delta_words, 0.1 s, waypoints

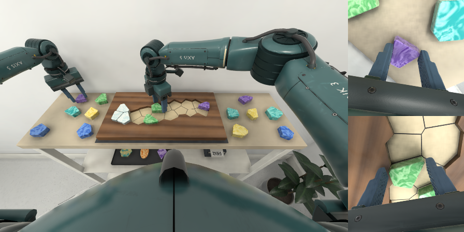R -59 377 380, 0 100 0, 58 0 -82, 59. L -435 390 441, -1 100 1, -77 0 -64, 40. Base. Head 0 50. Camera 423, 0 77 64, 100 0 0

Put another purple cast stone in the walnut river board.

R right 5 up 13 away 1 tipaway 0 L right 6 up 20 near 1 close 6 B500500500 E499499
